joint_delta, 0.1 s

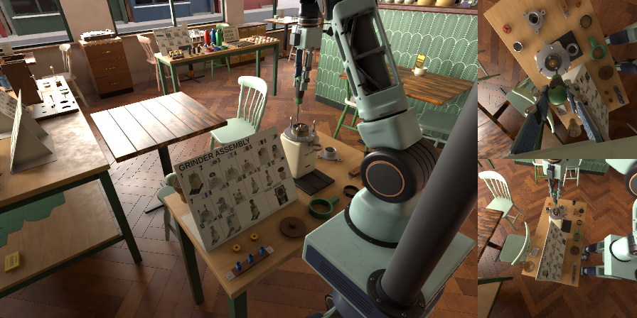R joints 0 32 -43 74 22 83 65, 514 -234 411, 0 3 -100, -96 27 1, 32. Torso joints 422. Base. Camera -136 486 734, 68 -46 -57, -58 -82 -3

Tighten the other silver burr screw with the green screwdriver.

R532489558495462498263468 B500500500
